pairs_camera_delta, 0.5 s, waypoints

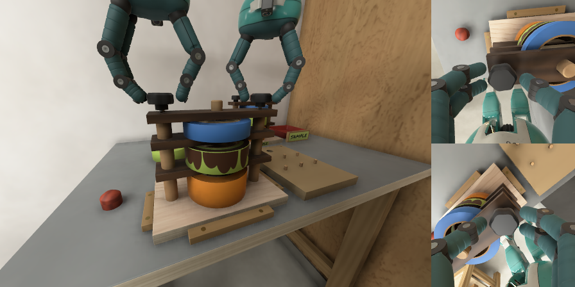R 81 -90 257, 0 95 32, 95 10 -31, 39, tips 0 -28 146, 12 27 147, -12 27 147. L -77 -74 201, -1 95 31, 98 -6 21, 39, tips 0 29 146, 12 -28 147, -12 -27 147. Base. Head -25 18. Camera 1011, 0 -95 -32

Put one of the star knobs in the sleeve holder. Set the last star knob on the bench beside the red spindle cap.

R: position x=+1 y=+0 z=+0 rotation rx=-0.1 ry=+63.2 rz=+21.2 thumb thumb_x=+0 thumb_y=+0 thumb_z=+0 index index_x=+0 index_y=+0 index_z=+0 middle middle_x=+0 middle_y=+1 middle_z=+0 | L: position x=-1 y=+1 z=-1 rotation rx=-0.2 ry=+63.4 rz=+20.8 grip=+1 thumb thumb_x=+0 thumb_y=+0 thumb_z=+0 index index_x=+0 index_y=+0 index_z=+0 middle middle_x=+0 middle_y=+0 middle_z=+0
